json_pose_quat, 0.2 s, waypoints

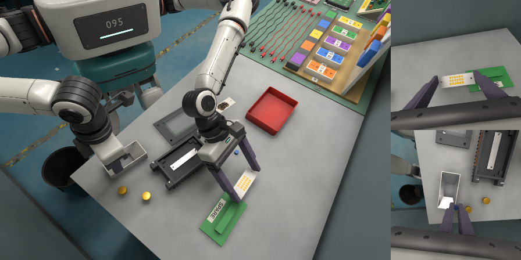R 475 -162 72, 0 0 -100, 99 16 0, 12. L 680 117 50, 65 24 -72, 35 -94 0, 99. Base. Camera 763 -142 613, -43 34 -84, 53 85 7
{"right": {"position": [0.475, -0.162, 0.072], "rotation": [0.000, -0.646, -0.763, 0.000], "gripper": 0.012}, "left": {"position": [0.680, 0.117, 0.050], "rotation": [0.064, -0.914, -0.166, -0.366], "gripper": 0.099}, "base": [0.000, 0.000, 0.000]}

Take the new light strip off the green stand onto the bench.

{"right": {"position": [0.475, -0.162, 0.071], "rotation": [0.000, -0.649, -0.761, 0.001], "gripper": 0.000}, "left": {"position": [0.630, 0.207, 0.030], "rotation": [0.063, -0.917, -0.166, -0.358], "gripper": 0.093}}
